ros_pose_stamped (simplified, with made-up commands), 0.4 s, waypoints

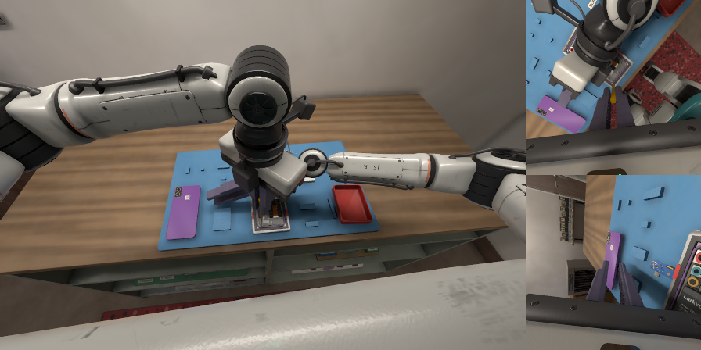R 408 78 55, 4 90 -43, -2 -43 -90, 20. L 330 -32 134, 0 0 -100, -73 -69 0, 10. Base. Head -8 54. Camera 142 -10 506, 58 -8 -81, -13 -99 0
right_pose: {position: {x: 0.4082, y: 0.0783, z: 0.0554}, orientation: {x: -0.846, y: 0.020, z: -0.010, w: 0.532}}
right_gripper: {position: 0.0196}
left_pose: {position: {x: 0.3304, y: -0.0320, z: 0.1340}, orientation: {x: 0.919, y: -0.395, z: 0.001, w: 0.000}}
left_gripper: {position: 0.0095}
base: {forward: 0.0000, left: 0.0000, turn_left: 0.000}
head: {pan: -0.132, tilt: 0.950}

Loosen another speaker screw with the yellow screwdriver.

right_pose: {position: {x: 0.4082, y: 0.0784, z: 0.0552}, orientation: {x: -0.847, y: 0.020, z: -0.010, w: 0.532}}
left_pose: {position: {x: 0.3305, y: -0.0309, z: 0.1340}, orientation: {x: 0.997, y: 0.079, z: 0.002, w: 0.004}}
left_gripper: {position: 0.0000}
head: {pan: -0.134, tilt: 0.949}
